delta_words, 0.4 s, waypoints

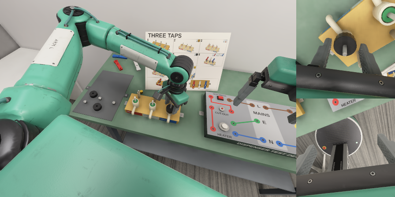R 286 256 166, 0 100 0, 90 0 -43, 110. L 102 465 314, 0 100 -1, -46 1 89, 50. Base. Head 25 52. Camera 544, 0 79 61, 100 0 0

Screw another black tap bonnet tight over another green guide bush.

R right 0 tipaway 0 L left 7 up 42 away 1 tipaway 0 B500500500 E498499
